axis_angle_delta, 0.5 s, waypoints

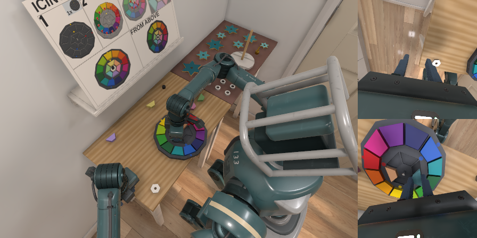R 362 25 56, 1 1 -100, -55 84 0, 21. L 349 321 97, 1 0 -100, -3 -100 0, 43. Base. Camera 123 359 819, 31 -45 -84, -80 -59 2

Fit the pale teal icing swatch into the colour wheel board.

right position: -1.2 -0.7 -0.6; rotation: -0.02 0.11 -0.99 4.5; gripper: 1.6
left position: 0.1 0.0 0.0; rotation: -0.30 0.95 -0.07 0.5
base: 0.1 0.0 0.0
